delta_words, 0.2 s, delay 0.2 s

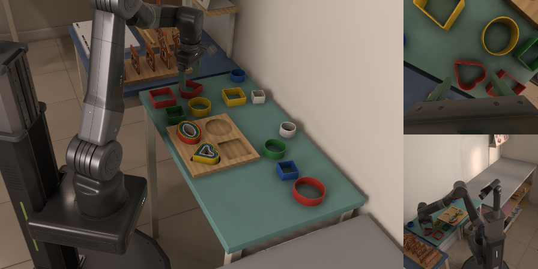R -10 817 1296, 0 100 0, -48 0 -88, 87. Base. Camera 877, 3 64 77, 100 -4 0

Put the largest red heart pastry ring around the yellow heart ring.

R down 14 near 1
